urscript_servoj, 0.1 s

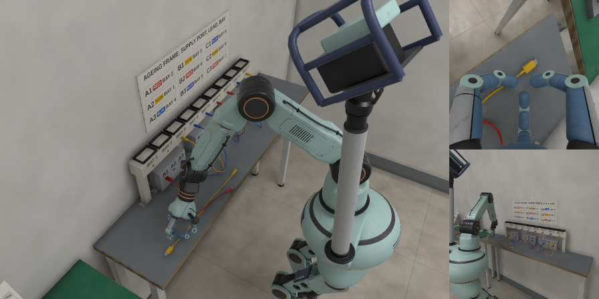R joints -27 41 105 -112 -27 115, 420 356 43, 2 53 -85, 87 40 27, 22, tips 0 -19 132, 16 9 133, -17 10 132. Torso joints 278. Base. Camera -101 924 1178, 36 -63 -69, -87 -49 0
servoj([-0.4641, 0.7154, 1.8372, -1.9570, -0.4642, 2.0074])
rq_move(216)
set_thumb([0.000, -0.019, 0.132])
set_index([0.016, 0.009, 0.133])
set_middle([-0.017, 0.010, 0.132])
set_torso([0.278])
set_base([0.000, 0.000, 0.0000])

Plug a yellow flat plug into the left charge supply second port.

servoj([-0.4685, 0.7188, 1.8348, -1.9504, -0.4606, 2.0047])
